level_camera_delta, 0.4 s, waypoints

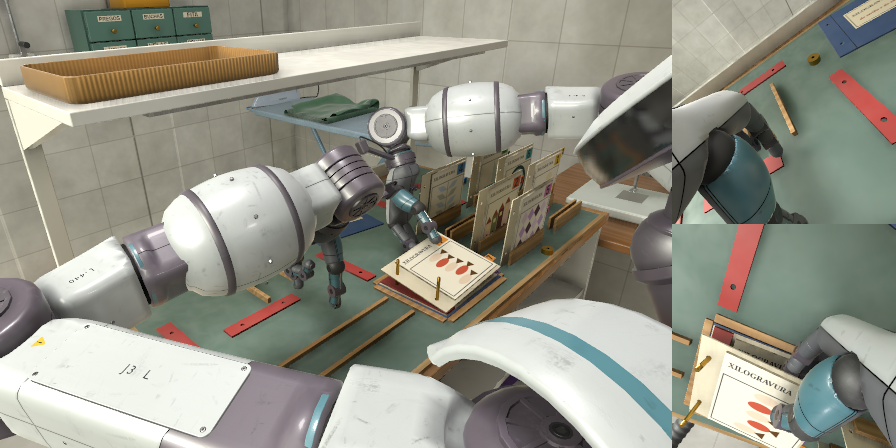R 179 446 852, 51 37 -78, -21 93 30, 20, tips 22 47 153, 30 88 156, 7 87 153. L -47 470 724, 4 100 -5, 70 -7 -71, 50, tips 21 -10 153, 21 -106 154, 9 -55 93. Base. Camera 519, -1 43 90, 100 2 0

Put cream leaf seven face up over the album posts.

R489502511499504500498t500500501i500498500m498496504 L480496495501500501481t503486481i503514481m500500500 B500500500
